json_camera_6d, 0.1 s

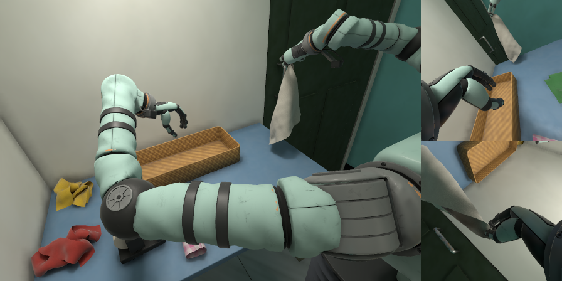R 272 -269 747, 25 -16 95, -93 23 28, 0, tips 14 40 102, 18 49 104, 3 43 104. L -95 -33 661, 32 76 56, -53 64 -56, 30, tips 13 -18 104, 18 -61 105, 3 -60 105. Base. Camera 1370, -8 -83 -56
{"right": {"position": [0.272, -0.269, 0.747], "rotation": [0.261, 0.961, 0.095, -0.932, 0.225, 0.283], "gripper": 0.000, "thumb": [0.014, 0.040, 0.102], "index": [0.018, 0.049, 0.104], "middle": [0.003, 0.043, 0.104]}, "left": {"position": [-0.095, -0.033, 0.661], "rotation": [0.787, 0.112, -0.606, -0.526, 0.636, -0.565], "gripper": 0.030, "thumb": [0.013, -0.018, 0.104], "index": [0.018, -0.061, 0.105], "middle": [0.003, -0.060, 0.105]}, "base": [0.000, 0.000, 0.000]}

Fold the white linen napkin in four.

{"right": {"position": [0.273, -0.265, 0.742], "rotation": [0.303, 0.946, 0.113, -0.944, 0.281, 0.176], "gripper": 0.000, "thumb": [0.014, 0.044, 0.100], "index": [0.017, 0.045, 0.103], "middle": [0.004, 0.042, 0.103]}, "left": {"position": [-0.082, -0.042, 0.669], "rotation": [0.782, 0.073, -0.619, -0.513, 0.640, -0.572], "gripper": 0.030, "thumb": [0.012, -0.018, 0.105], "index": [0.018, -0.061, 0.105], "middle": [0.003, -0.060, 0.105]}, "base": [0.000, 0.000, 0.000]}
